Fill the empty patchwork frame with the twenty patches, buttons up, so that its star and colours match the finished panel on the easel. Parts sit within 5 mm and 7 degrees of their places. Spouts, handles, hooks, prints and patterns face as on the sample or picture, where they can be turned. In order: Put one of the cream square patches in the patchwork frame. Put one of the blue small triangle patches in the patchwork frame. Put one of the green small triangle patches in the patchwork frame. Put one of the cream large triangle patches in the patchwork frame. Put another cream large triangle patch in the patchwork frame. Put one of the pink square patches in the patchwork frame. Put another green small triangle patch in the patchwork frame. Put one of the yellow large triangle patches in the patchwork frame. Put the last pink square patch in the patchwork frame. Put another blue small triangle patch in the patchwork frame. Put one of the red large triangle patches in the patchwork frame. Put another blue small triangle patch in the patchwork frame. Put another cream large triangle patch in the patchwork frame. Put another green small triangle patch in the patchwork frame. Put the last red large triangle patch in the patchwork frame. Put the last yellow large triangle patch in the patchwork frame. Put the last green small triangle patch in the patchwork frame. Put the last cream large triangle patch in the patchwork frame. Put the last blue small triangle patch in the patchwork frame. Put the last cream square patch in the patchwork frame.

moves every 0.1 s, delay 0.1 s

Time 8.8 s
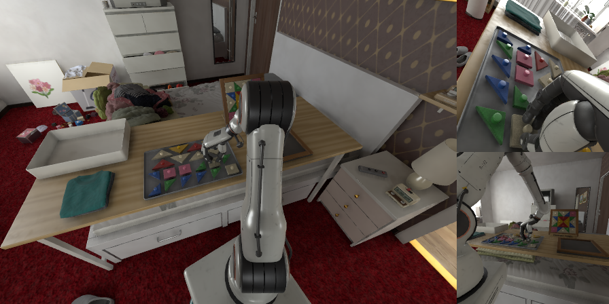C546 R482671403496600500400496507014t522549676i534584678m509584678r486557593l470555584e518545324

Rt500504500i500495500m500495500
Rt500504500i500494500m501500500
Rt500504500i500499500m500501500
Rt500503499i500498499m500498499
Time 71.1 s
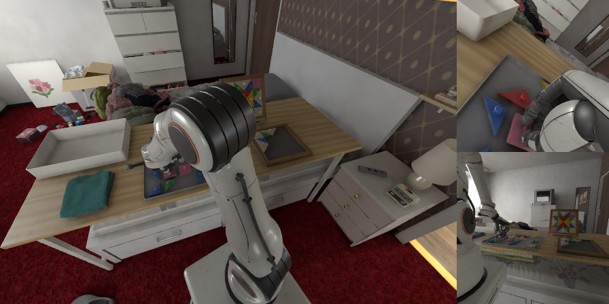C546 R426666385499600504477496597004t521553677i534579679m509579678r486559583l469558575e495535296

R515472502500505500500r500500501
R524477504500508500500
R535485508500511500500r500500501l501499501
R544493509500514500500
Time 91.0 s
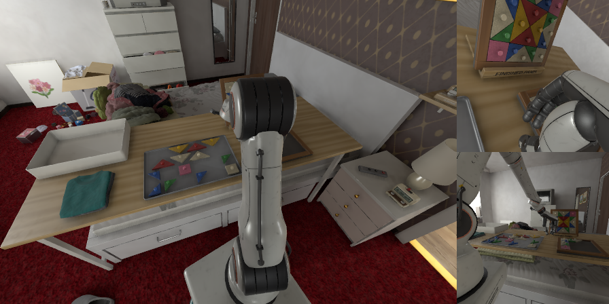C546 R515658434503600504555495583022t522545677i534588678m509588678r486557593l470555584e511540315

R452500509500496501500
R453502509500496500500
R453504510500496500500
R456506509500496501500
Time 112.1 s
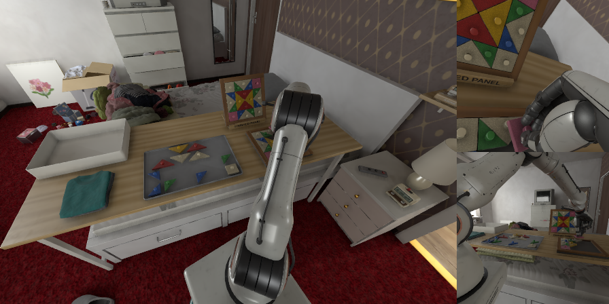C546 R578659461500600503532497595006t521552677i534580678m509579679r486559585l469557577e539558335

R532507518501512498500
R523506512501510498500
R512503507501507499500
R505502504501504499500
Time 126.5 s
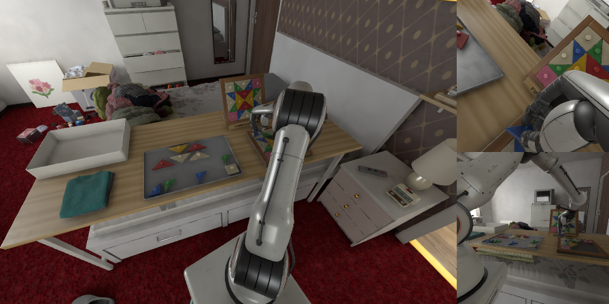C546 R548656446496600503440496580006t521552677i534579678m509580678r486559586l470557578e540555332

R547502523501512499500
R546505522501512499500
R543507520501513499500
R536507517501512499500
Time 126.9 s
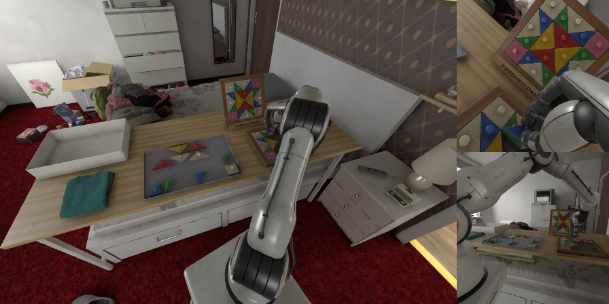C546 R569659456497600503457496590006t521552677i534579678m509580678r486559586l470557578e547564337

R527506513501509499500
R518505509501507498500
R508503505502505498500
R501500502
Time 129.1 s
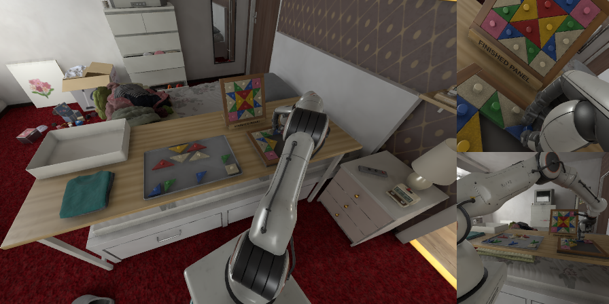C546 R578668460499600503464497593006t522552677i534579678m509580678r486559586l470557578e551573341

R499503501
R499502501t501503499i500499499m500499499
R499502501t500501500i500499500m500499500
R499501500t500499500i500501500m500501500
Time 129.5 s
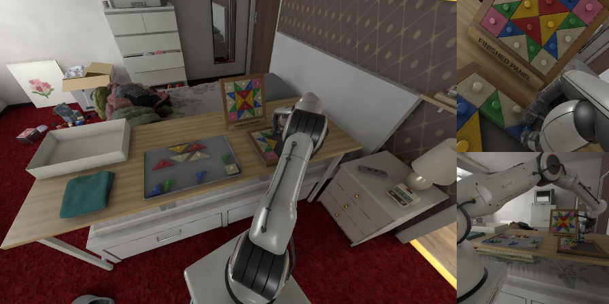C546 R578669461499600502464497593006t522552677i534579678m509580678r486559586l470557578e551574342

R499500499t500498500i500501500m500501500
Rt500498500i500503500m500503500
Rt500497500i500503500m500503500
R500499499t500497500i500505500m500505500
R500497499t500498500i500505501
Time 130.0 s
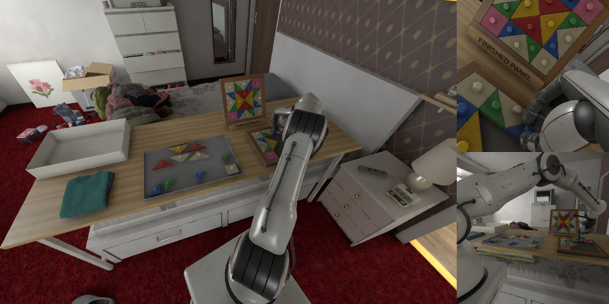C546 R578670461499600503464497593011t522549677i534581678m509582677r486559586l470557578e551574342

R500496499
Ri500502500r500500501l500500501
Rr500500503l500499502
Ri500500499
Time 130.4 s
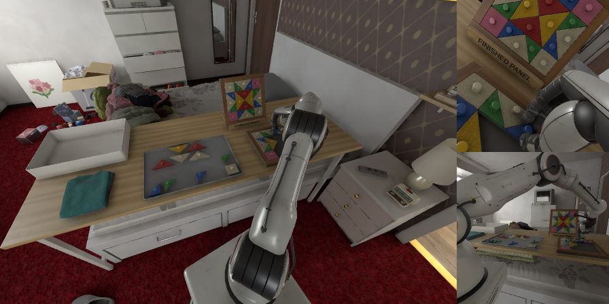C546 R578669461499600503464497593017t522548677i534585678m509585677r486559586l469557578e551574342

Rr500500503l500500502
Ri500499500r500500503l500500502
Rl501500502
R499498498t500498500i500503501m500503501r499500503l501500502
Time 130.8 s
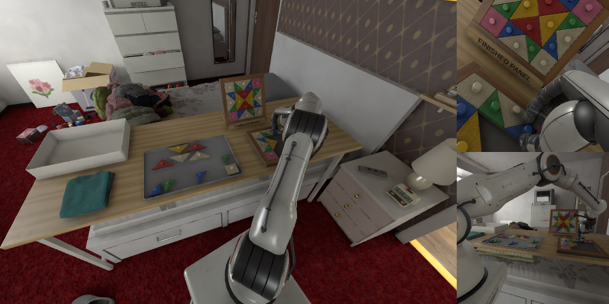C546 R578669461499600503464497593017t522547677i534585678m509585677r486558590l469556581e551574342

R499495498m500503500l501500502
R499491499t500498500r500499502l500500502
R498485498500499500500l500499502
R494480497500498500500r500499501
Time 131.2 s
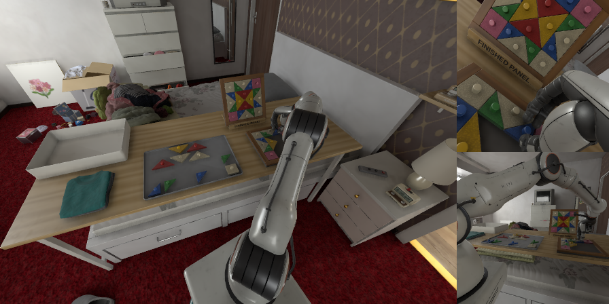C546 R578667461499600503464497593021t521545677i534588678m509588678r486558593l469556583e551573342

R486479494500495500500
R477482490500492500500
R467489485500488500500
R459494482500485500500
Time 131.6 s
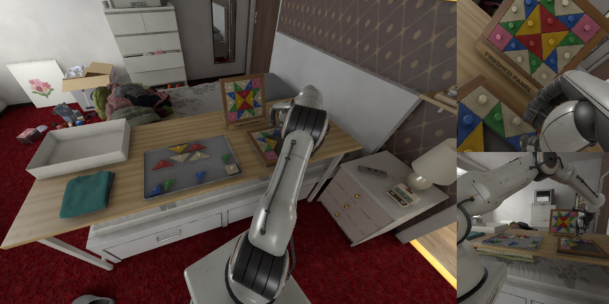C546 R570659458499600503455497589021t521545677i534588678m509588678r486557593l469555584e547566339

R453497481499483501500
R450498480499482501500
R449499479499482501500
R449499479499482501500
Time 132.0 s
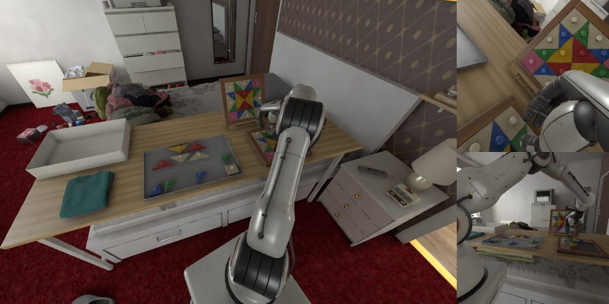C546 R550658451498600503434497575021t521545677i534588678m509588678r486557593l469555584e540560336

R450499479500482501500
R449500479499481501500
R450499480499482501500
R450499480499482501500
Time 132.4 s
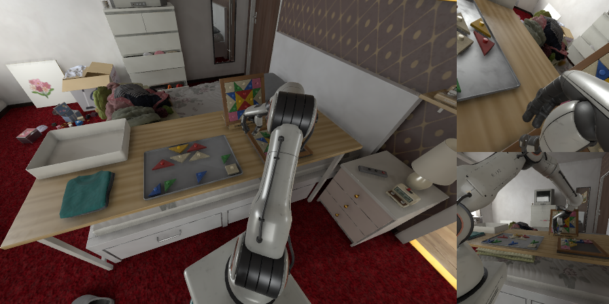C546 R528658442498600502416497554021t521545677i534588678m509588678r486557593l469555584e533556335

R450499479499482501500
R448499479499482502500
R450500479499482501500
R449499479499481501500
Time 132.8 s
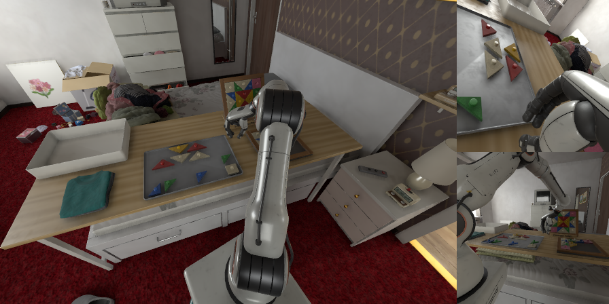C546 R506658434496600501405496530021t521545677i534588678m509588678r486557593l469555584e525554335

R450499480500482501500
R449499480500482501500
R450499480499482501500
R450500479499482501500
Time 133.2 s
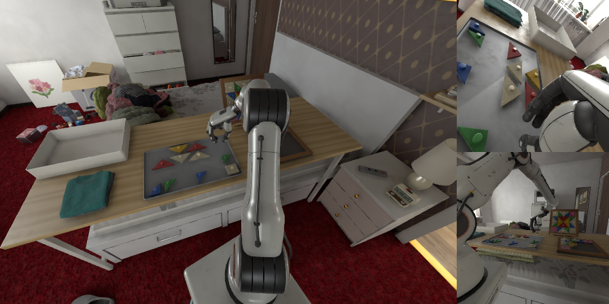C546 R484658426496600500400496502021t521545677i534588678m509588678r486557593l469555584e517554335

R450500479499482501500
R450499480499482501500
R450499480499482501500
R451499480500483501500
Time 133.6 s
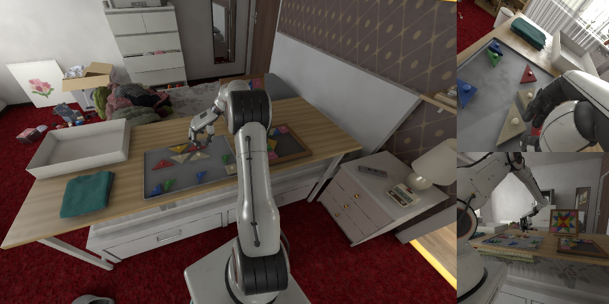C546 R462658418496600499403496474022t521545677i534588678m509588678r486557593l469555584e507557337

R451499480500483501500
R451500480500482501500
R451502480500482500500
R451505480499483500500
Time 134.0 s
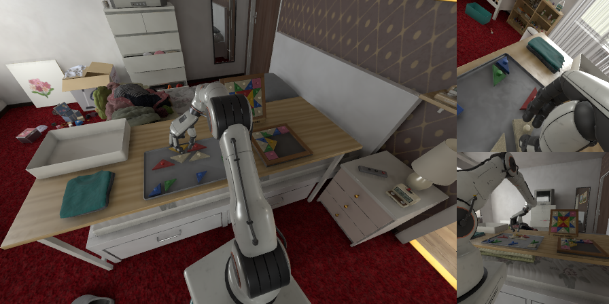C546 R440658410497600498414496449022t521545677i534588678m509588678r486557593l469555584e495562339

R453507481499483501500
R458509483500483501500
R467508486500486501500
R475507489500489501500
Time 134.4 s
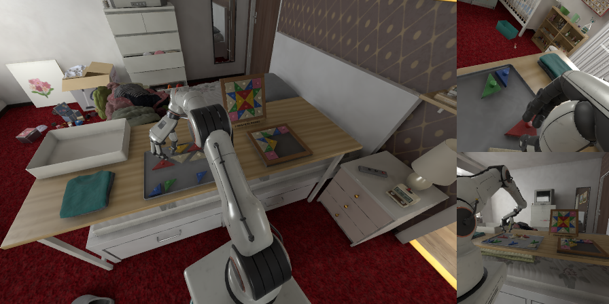C546 R420662402498600497430496429022t521545677i534588678m509588678r486557593l469555584e484572342

R486505494500492501500
R494503496500495501500
hold
R501499500
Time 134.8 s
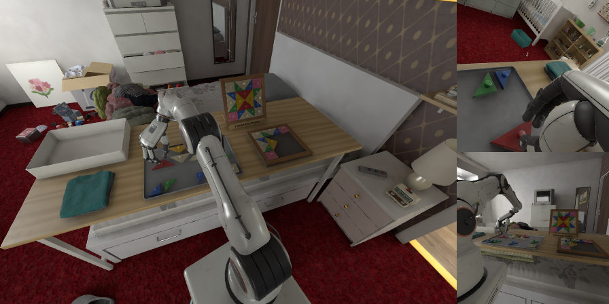C546 R414664400497600497438496422022t521545677i534588678m509588678r486557593l469555584e480576342

hold
hold
hold
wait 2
R502499500
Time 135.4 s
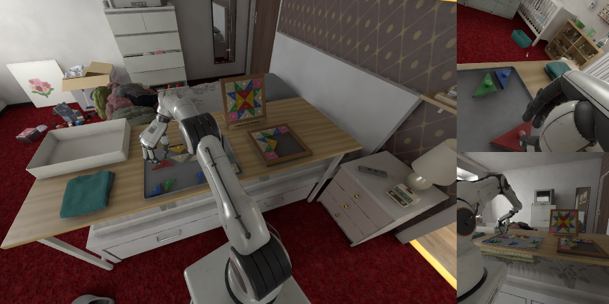C546 R414664400497600497438496422022t521545677i534588678m509588678r486557593l469555584e480576343

hold
hold
hold
R501503500
R501509500t500502500i500498500m500498501
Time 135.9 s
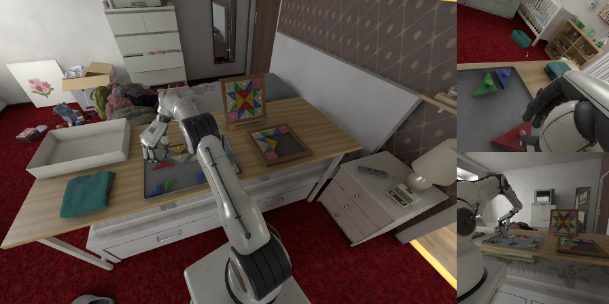C546 R415664400497600497438496422022t521545677i534588678m509588678r486557593l469555584e480577343

R501513500t500503499i500497499m500499500
R500513500t500507498i499496499m500498499r500500496l501501497
R501510500500500500500t500501500i500499500m500499500r500500501l501500500
R501505500t500498501r500500501
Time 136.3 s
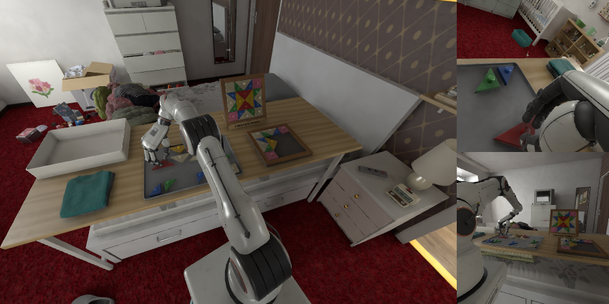C546 R415670400497600496438496422014t522550675i533585678m509587677r486557592l470556583e480579344

Rt500497501
hold
R501499499t500502500i500497500m500497500
Rt500505500i500494500m500494500
hold
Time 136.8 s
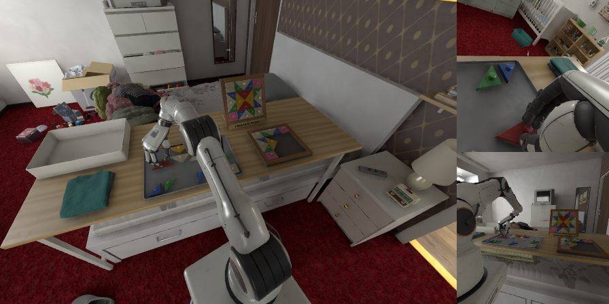C546 R415671400497600497438496422015t522548677i534584678m509585678r486557594l470555584e480579344

Rt500504500i500494500m500494500
Rt500501500i500494500m500494500
Rt500499500i500494500m500499500
Rt500504499i499498499m499498499
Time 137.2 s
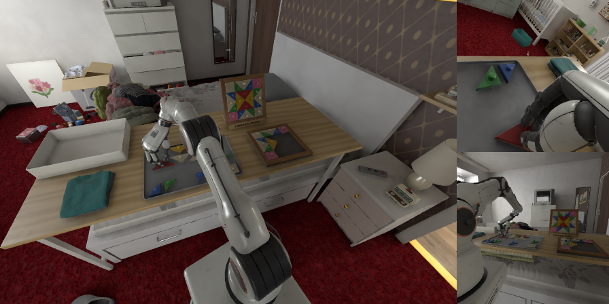C546 R415671400497600497438496422006t521550677i534577679m509579679r486557594l470555584e480579344

Rt501509497i499499498m499497497r500500496l500501497
Rt500507498m500498498l501500496
Rt501507498m500497499r500500496l501501496
Rt500505499i499497499r500500496l501501496
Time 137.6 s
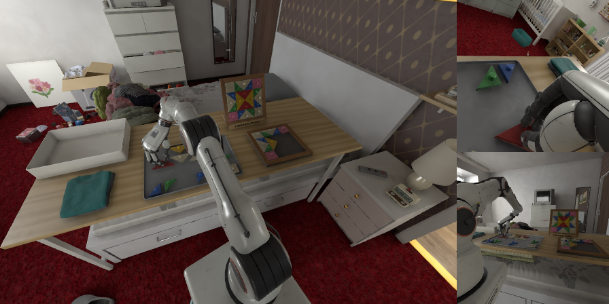C546 R415671400497600497438496422005t522552676i534578678m509580678r486557590l470556581e480579344

Rr500501496
hold
hold
R501495499t500505499i500497500r500501499
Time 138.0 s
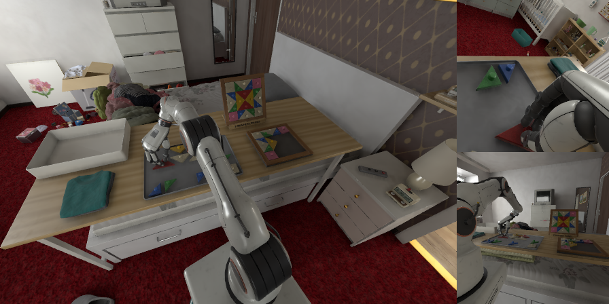C546 R415671400497600497438496422005t521552677i534578678m509579678r486558586l470557578e480579344

R501489499
R502479500500502500500
R505473501500504500500i499498499
R511473503500509500500
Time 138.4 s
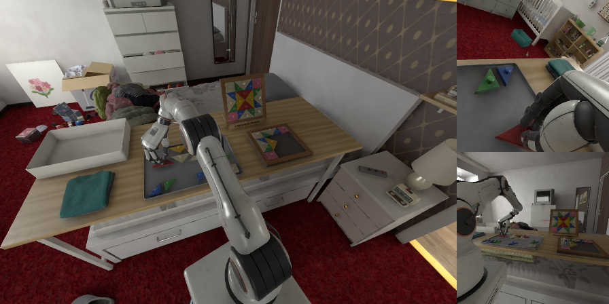C546 R415665401497600497436496423005t521552677i534577679m509579678r486558586l470557578e481575342

R517476504500515500500
R525484506500518500500
R532492509500519500500
R535497511500519500500
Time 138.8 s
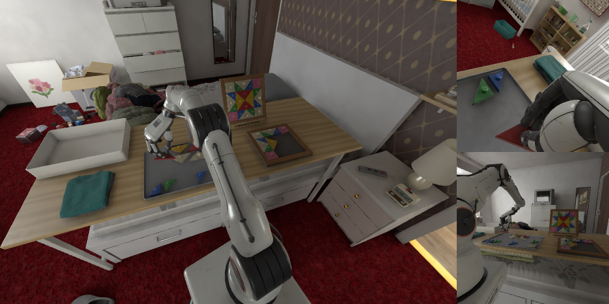C546 R424657403497600498421496439005t521552677i534577678m509579678r486558586l470557578e490563338

R536498511500519500500
R537499510500518500500
R538499511500518500500
R537499511500519500500
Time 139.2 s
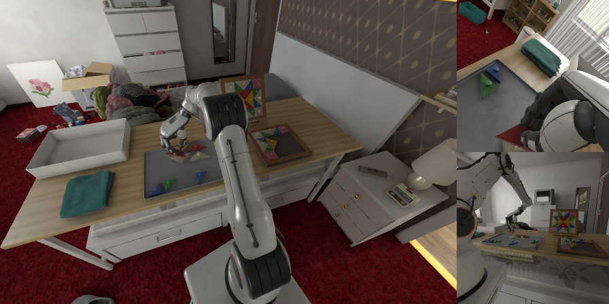C546 R439656408496600498407496465005t521552677i534577678m509579678r486558586l470557578e500555333

R537499511501519500500
R536499510501519500500
R536499510501518500500
R536499511500518499500
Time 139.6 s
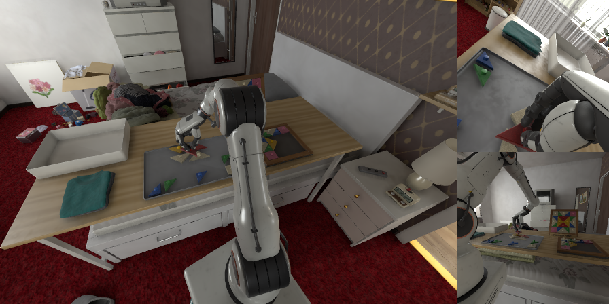C546 R455656413495600499400495493005t521552677i534577678m509579678r486558586l470557578e508549328

R537499511500519499500
R536499510501519500500
R536498510501519500500
R536499510500518499500
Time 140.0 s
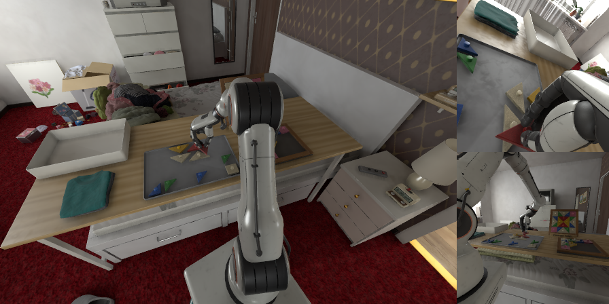C546 R471656418495600500403495523005t521552677i534577678m509579678r486558586l470557578e515545323

R536499511500518499500
R536499511501519499500
R536498510501519499500
R536499510501519499500
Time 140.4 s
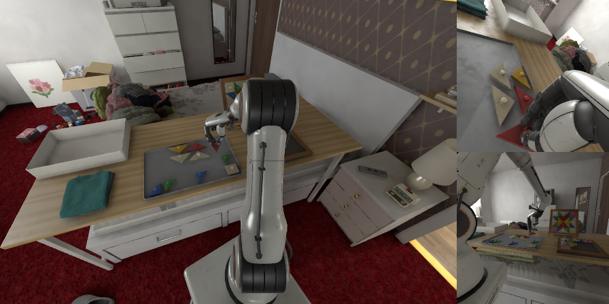C546 R487656423495600501413495550005t521552677i534577678m509579678r486558586l470557578e519542319

R536499511501518499500
R536499511500519499500
R536499511500519499500
R535499510501519499500
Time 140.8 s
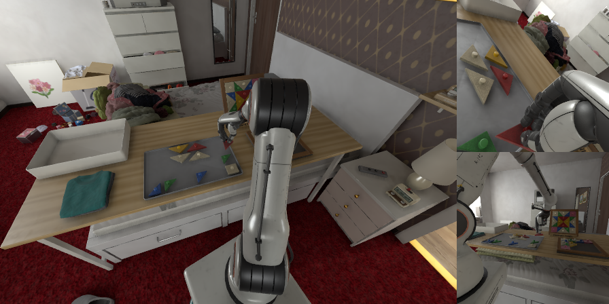C546 R503656428496600502431496572005t521552677i534577678m509579678r486558586l470557578e523541317

R535499510501519499500
R536498511501519499500
R535499511500518499500
R535499511500518498500
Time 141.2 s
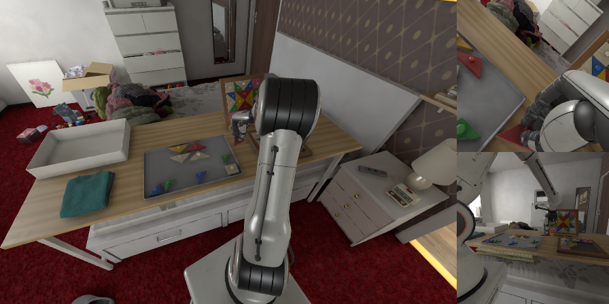C546 R519656432497600503455495589005t521552677i534577678m509579678r486558586l470557578e525540316

R535499511501519498500
R536498511501519499500
R536499511500519499500
R536499512500519498500
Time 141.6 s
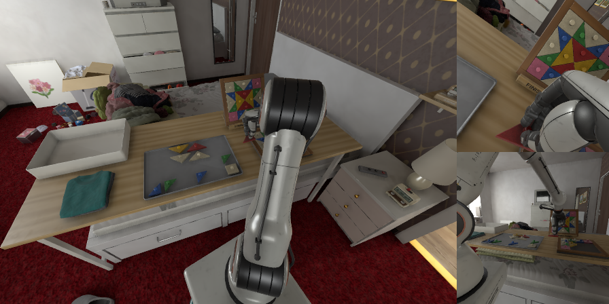C546 R535656437498600504482496598005t521552677i534577678m509579678r486558586l470557578e527541316

R535499512501519498500
R534499511501518499500
R533500510500518499500
R534501511500518498500
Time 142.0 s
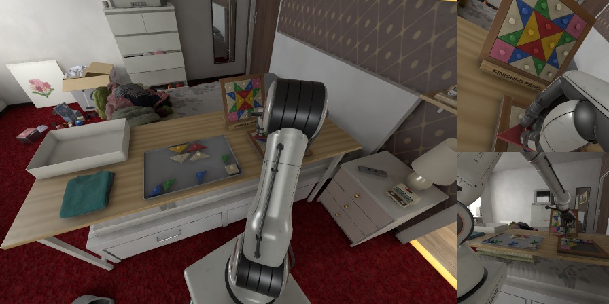C546 R551656442499600504511496599005t521552677i534577678m509579678r486558586l470557578e530543319

R534503511500518498500
R533505510500518498500
R530507510500518498500
R525507508500519498500
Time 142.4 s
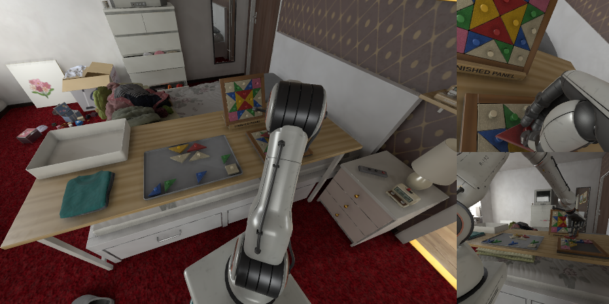C546 R565658446500600504537496593005t521552677i534577678m509579678r486558586l470557578e532547324

R520507506500519498500
R513504504500516498500
R506502502500511498500
R501500501500506498500
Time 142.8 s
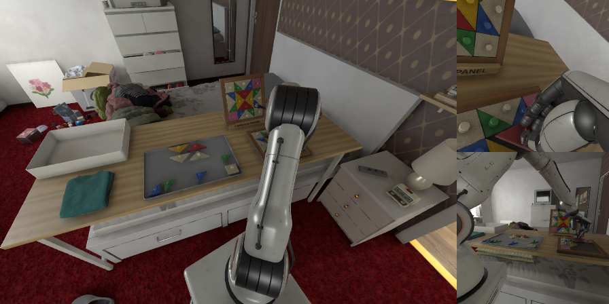C546 R573661449501600503559497580005t521552677i534577678m509579678r486558586l470557578e532550329

hold
R500499499
hold
hold
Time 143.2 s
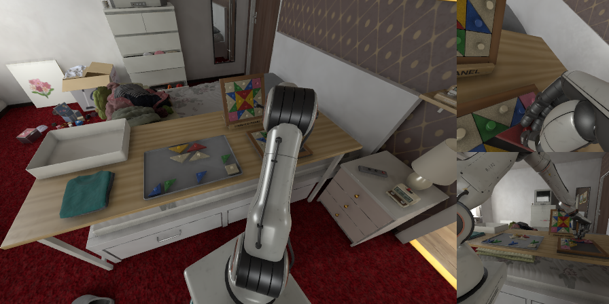C546 R574662449503600503562496578005t521552677i534577678m509579678r486558586l470557578e532550329

hold
R499498499
R498498499
R498498498
hold
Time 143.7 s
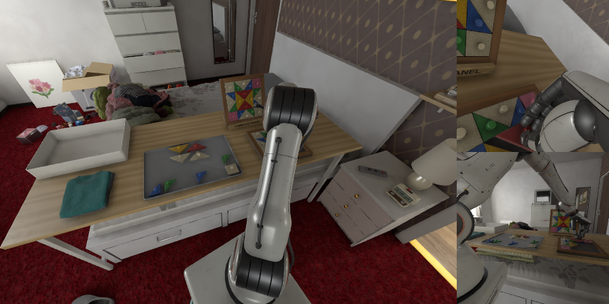C546 R573662449503600503562496578005t521552677i534577678m509579678r486558586l470557578e531550329

hold
R499501500500499500500
R499504500500498500500
R499507500500498499500
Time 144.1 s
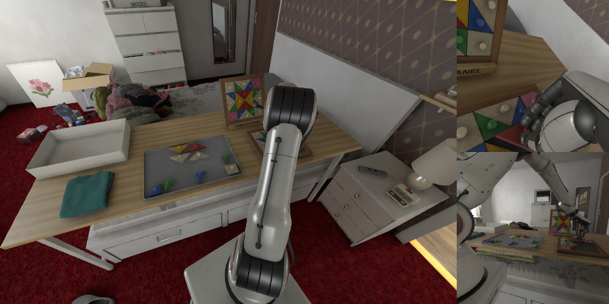C546 R573663449503600503561496579005t521552677i534577678m509579678r486558586l470557578e532551329

R499508500500498499500
R499509499
R500508499
R498506499
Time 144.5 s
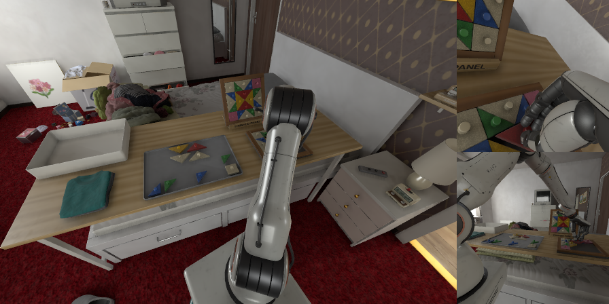C546 R573667449504600503559496580005t521552677i534577678m509579678r486558586l470557578e532552331

R497504499
R495502499
R495501499t499504499i500499500m500498499
R496501499t500501500m500499500
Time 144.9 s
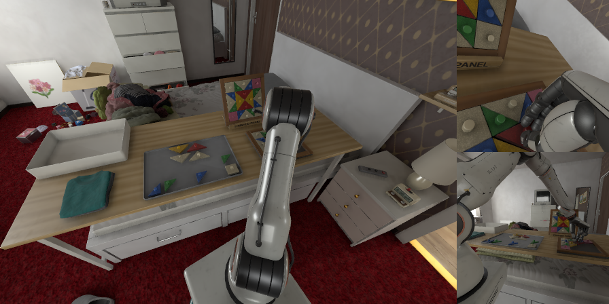C546 R571669450504600503559495580005t521552677i534578678m509579678r486558586l470557578e532552332

R498502499t500499500i500501500m500501500
R499502499t500498500m500501500
Rt500498500i500502500m500502500
Rt500497500i500503500m500503500
R500500498t500494500i500508500m500506500r500500501l500500501
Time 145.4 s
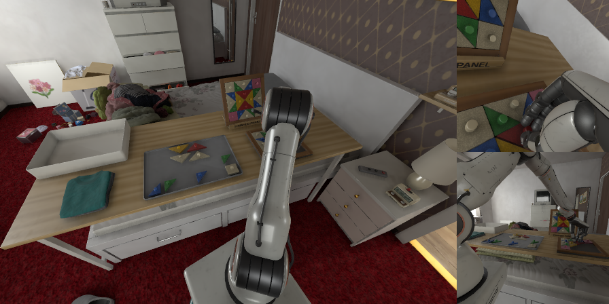C546 R571669450504600503559495580008t521551677i534579678m509581679r486558586l470557578e531553332

R500499498t500494500i500506500r500500503l500499502
R500497499t500494500m500503499r500499506
Rm500500499r500499506l500500502
Rt500499500r500499504l500500502
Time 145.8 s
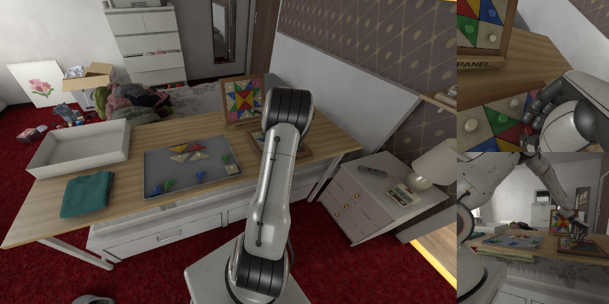C546 R571669450504600503559496580019t521545676i534585678m509586678r486558590l470556580e531553332

Rt500503500r500500502l500500502
Rl500500502
Rr499500501l501500503
hold
